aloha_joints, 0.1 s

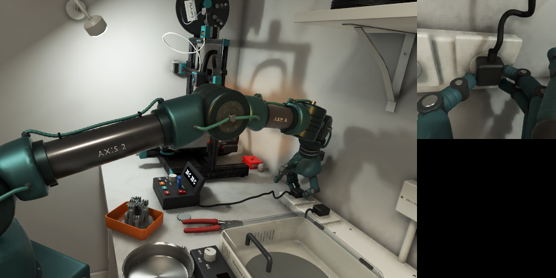R joints 38 69 36 -22 61 -71, 723 -460 62, 26 2 -96, 58 80 17, 29, tips 0 -22 142, 35 81 144, 12 27 146, -12 24 146, -35 85 142. Camera -227 -487 493, 89 35 -30, 39 -92 9
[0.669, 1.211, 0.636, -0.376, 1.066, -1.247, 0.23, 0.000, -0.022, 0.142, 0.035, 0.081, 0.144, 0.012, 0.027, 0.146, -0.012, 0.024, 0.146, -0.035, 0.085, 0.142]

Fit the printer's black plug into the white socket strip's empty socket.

[0.670, 1.208, 0.638, -0.378, 1.066, -1.246, 0.13, 0.000, -0.017, 0.140, 0.035, 0.080, 0.144, 0.012, 0.023, 0.145, -0.012, 0.018, 0.145, -0.035, 0.085, 0.142]
